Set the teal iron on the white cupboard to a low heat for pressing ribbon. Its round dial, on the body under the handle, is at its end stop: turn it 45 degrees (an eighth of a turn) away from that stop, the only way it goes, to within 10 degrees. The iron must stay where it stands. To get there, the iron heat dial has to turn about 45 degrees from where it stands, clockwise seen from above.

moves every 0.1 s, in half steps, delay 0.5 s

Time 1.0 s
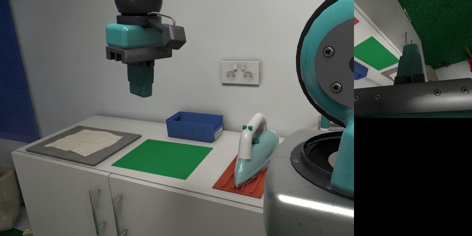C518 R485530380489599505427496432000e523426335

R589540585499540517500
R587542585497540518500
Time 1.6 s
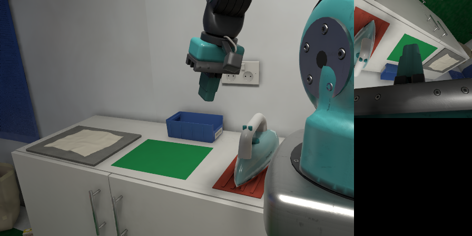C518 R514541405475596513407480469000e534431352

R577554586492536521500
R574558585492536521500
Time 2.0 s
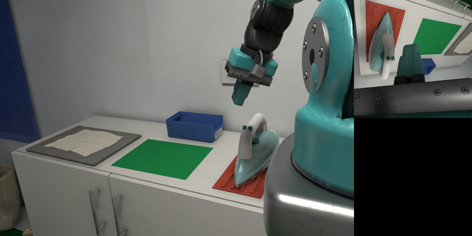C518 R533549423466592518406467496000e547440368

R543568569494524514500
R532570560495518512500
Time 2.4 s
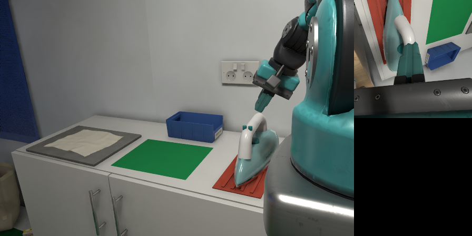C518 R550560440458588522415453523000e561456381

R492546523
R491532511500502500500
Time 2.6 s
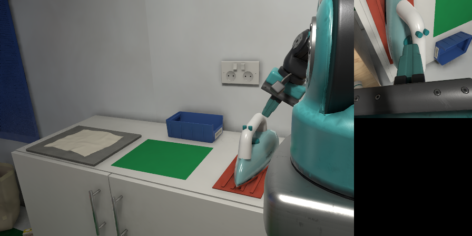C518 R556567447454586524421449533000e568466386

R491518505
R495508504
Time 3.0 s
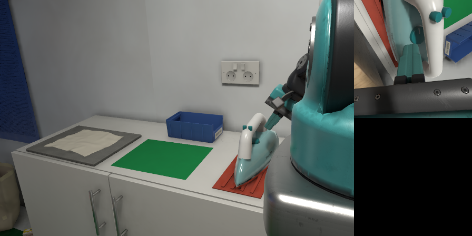C518 R560579456452584525426446540000e573483392

hold
hold
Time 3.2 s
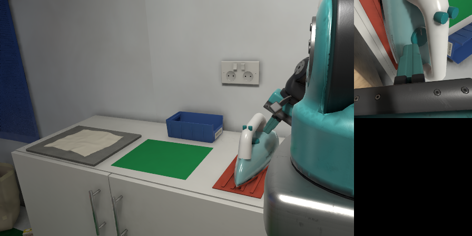C518 R559582457452584526426446541000e573486393

hold
R496506501
hold
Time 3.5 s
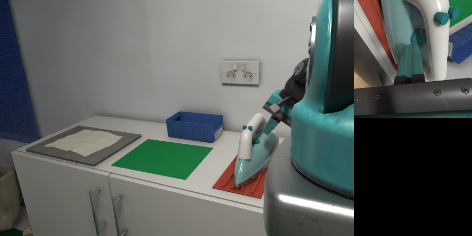C518 R559582457452584526426446540000e572487393

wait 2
R495514512500498500500
R492526523
R488536531500498500500
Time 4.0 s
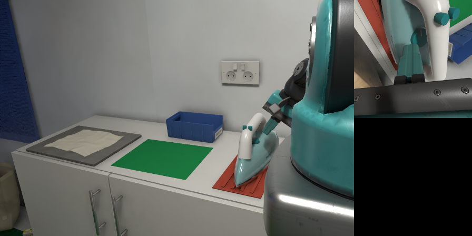C518 R559583457452584526426446540000e572487394

R487534529
R490528522500498500500
R492520515
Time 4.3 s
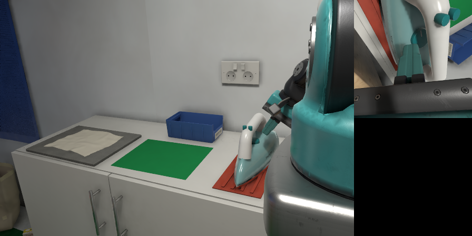C518 R558583457452584526426446540000e572487394

R494516508
R493514504
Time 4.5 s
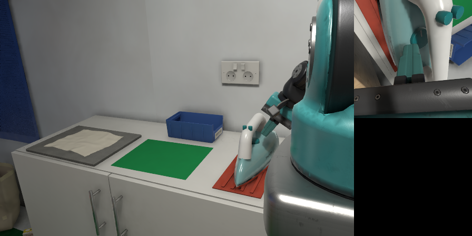C518 R558585459452584525426446540000e572491395

R493512504
R491514505
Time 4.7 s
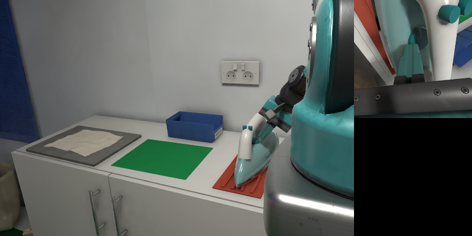C518 R557588463452584525426446539000e571496396

R491516505
R491518505
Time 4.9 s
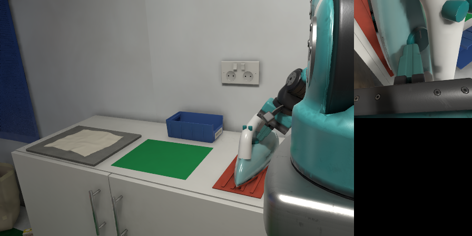C518 R556590464452584525426446539000e571500397

R488520501
R487520498
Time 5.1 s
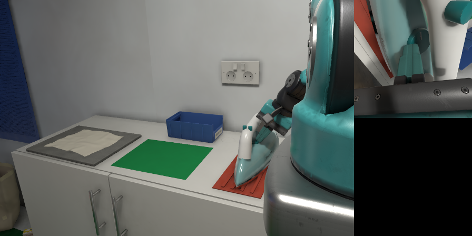C518 R556591464452584525426446539000e571501397

R485520492
R482520487
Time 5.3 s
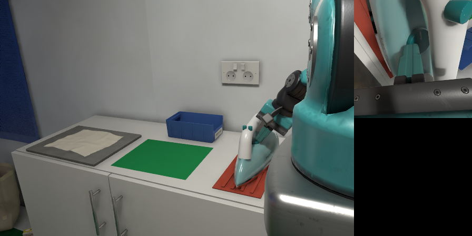C518 R556591464452584525426446539000e571501397

R481520485
R482520487
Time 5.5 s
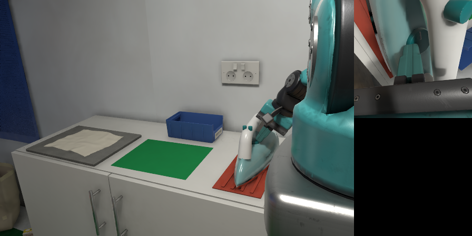C518 R556591465452584525426446539000e571501397

R482520488
R482520488
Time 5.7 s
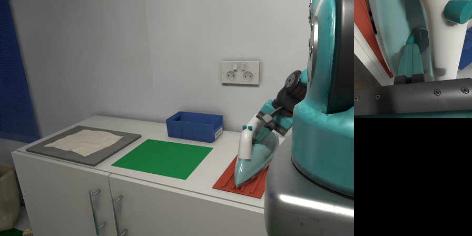C518 R556591464452584525426446539000e570501397

hold
hold
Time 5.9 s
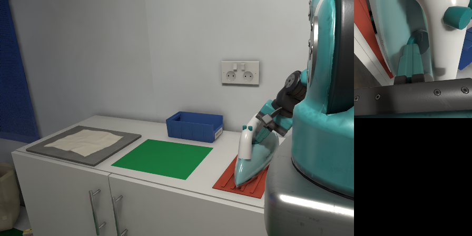C518 R555591464452584526426445539000e570499397

hold
R493508498
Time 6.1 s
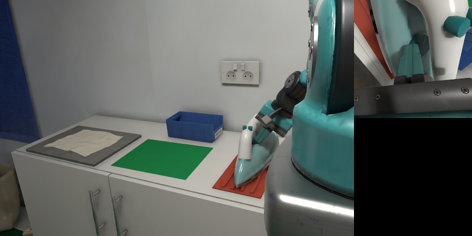C518 R555591462452584526426445539000e570498397

R501494496
R514470490
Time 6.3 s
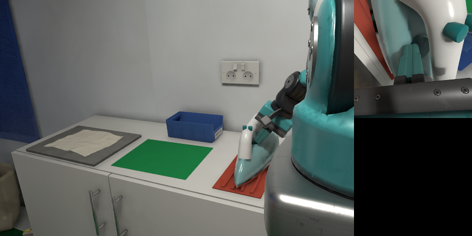C518 R554591462452584526426445539000e570497397

R527444486
R533428484
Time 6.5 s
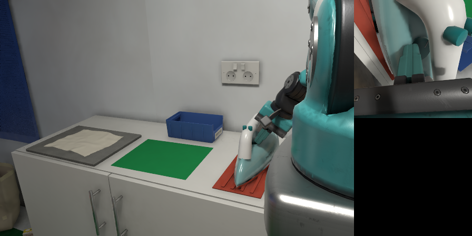C518 R554591461452584526426445539000e570496397

R531422485500500500540
R526424488500500500540
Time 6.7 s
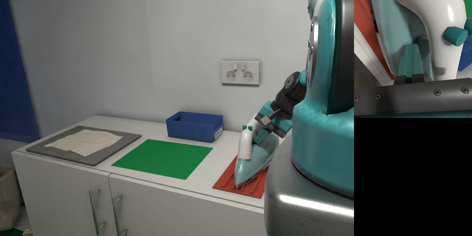C518 R554591461452584526426446539000e570496397

R522428490500500500540
R514442492500500500540
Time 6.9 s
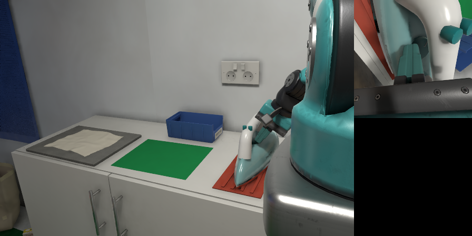C518 R555589460452584525426446539000e570494396

R509462495500500500540
R504484499498498501534
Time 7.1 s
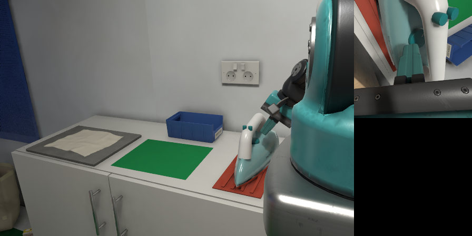C518 R559581458452584525426446539000e572487393

hold
R497504503500500500500
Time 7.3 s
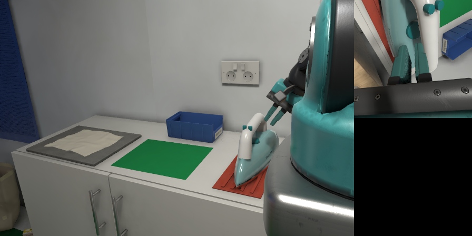C518 R562572457452584526426446539021e574481391

R496504501
hold
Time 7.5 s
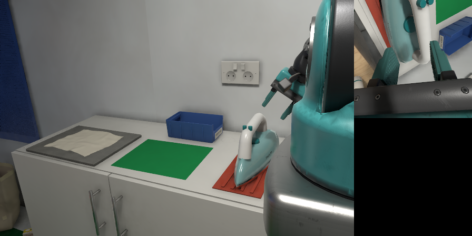C518 R564565456452584526426445539060e574475388

hold
hold
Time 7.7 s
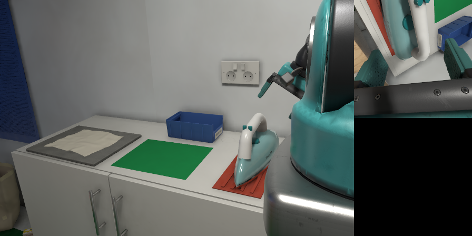C518 R564563455452584525426445539094e574474388

hold
hold
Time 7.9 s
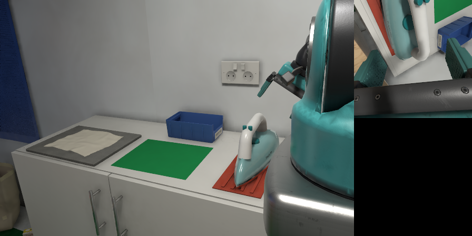C518 R564563455452584525426445539094e574474388

hold
hold
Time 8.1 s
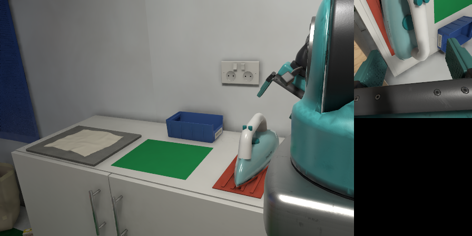C518 R564563455452584525426445539094e574474388

hold
hold
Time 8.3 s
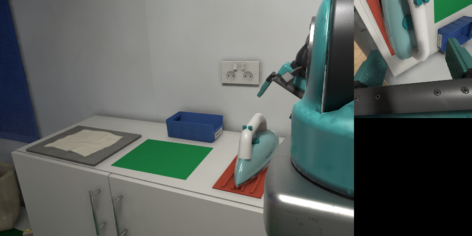C518 R564563455452584525426445539094e574474388

hold
hold
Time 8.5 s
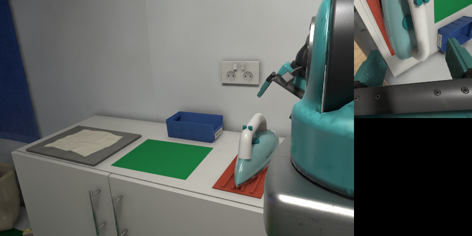C518 R564563455452584525426445539094e574474388

hold
hold
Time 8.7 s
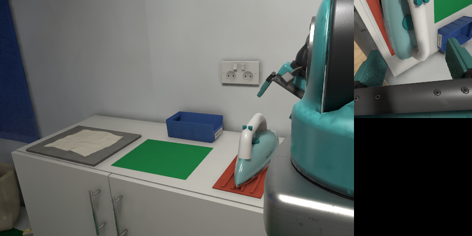C518 R564563455452584525426445539094e574474388

done
